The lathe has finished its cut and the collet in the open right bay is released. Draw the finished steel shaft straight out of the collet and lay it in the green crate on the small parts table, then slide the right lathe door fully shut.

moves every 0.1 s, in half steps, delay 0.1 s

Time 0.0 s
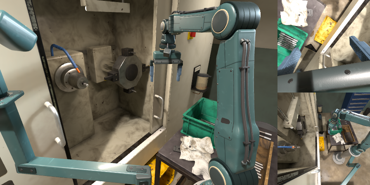C525 R526563422500600500400500494110

hold
R492500502502498500500
R482502505504494502500
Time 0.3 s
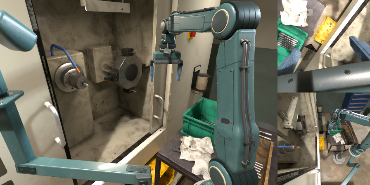C525 R526563422500600500400500494110

R460504513510486504500
R439506520516480505500
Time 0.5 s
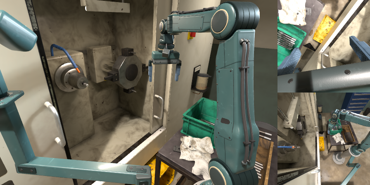C525 R524564423499600502400499491110

R419506525520474507500
R409508527520472507500
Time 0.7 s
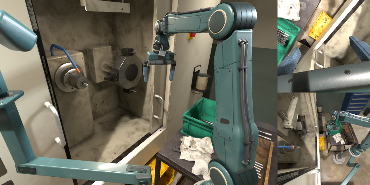C525 R517564425497600508401498483110

R403508529522470509500
R401508529522472511500
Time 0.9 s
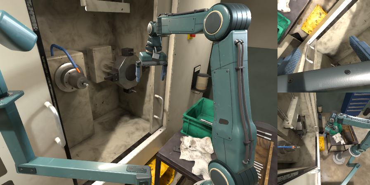C525 R507565428493599515404497473110

R399506532522472511500
R395506532524472513500
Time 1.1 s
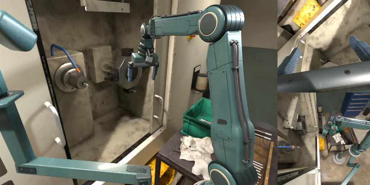C525 R497566431488597521407496463110

R393506532524474513500
R391508530524474513500
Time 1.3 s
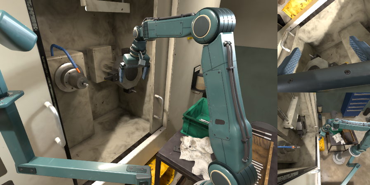C525 R487566434481594528411496454110

R389508532525474515500
R387506532525474515500
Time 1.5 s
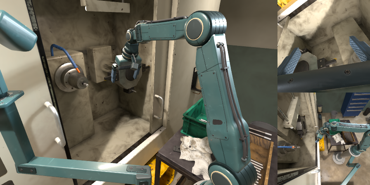C525 R475567437474591534416496446110

R389504532523476515500
R387506532525478517500
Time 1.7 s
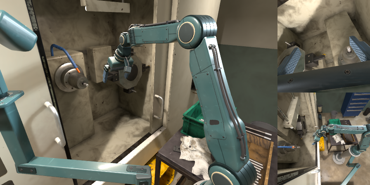C525 R467568439468587537420496440110

R393506530525480517500
R397504528523482517500
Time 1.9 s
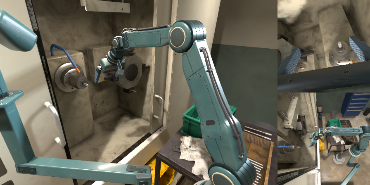C525 R455568442461582541425497434110

R415502523518484513500
R439502516514490510500
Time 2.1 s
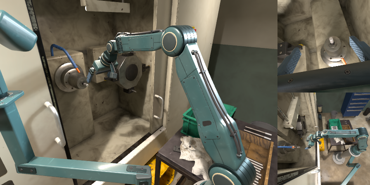C525 R442569446452575545431499428110

R466500509508494506500
R486500504
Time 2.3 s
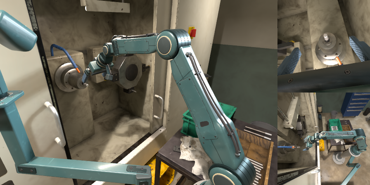C525 R437569447448572547433500426110

R498500502500500502500
hold
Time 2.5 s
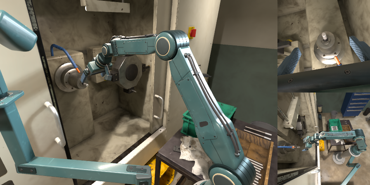C525 R436569447447571547434500425110

hold
R492506508500500500488
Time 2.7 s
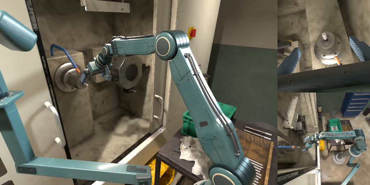C525 R436569447447571547434500425110

R479518521500500500460
R459534537500500500460
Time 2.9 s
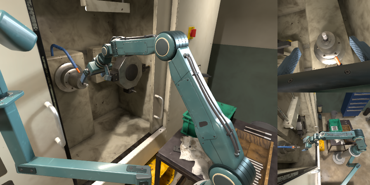C525 R435570448447571547434500425110

R444546550500500500460
R440552554500500500461
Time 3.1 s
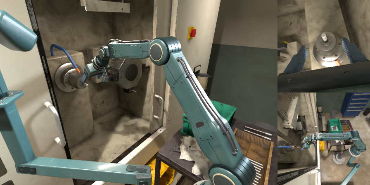C525 R430574453447571547434500425070

R444550550500500500467
R457540537
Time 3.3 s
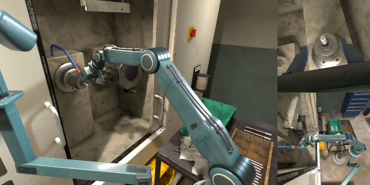C525 R424579458447571547434500425070

R471532527502500500467
R481522519
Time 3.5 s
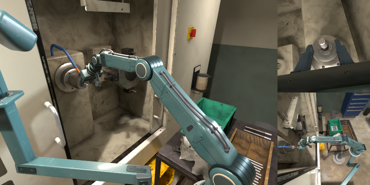C525 R420583461447571547434500425037

R486516512
R492508506
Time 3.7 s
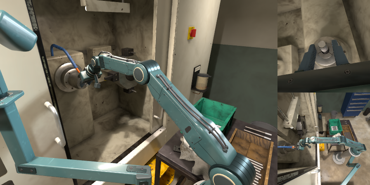C525 R418585463448571547434500425036

hold
hold
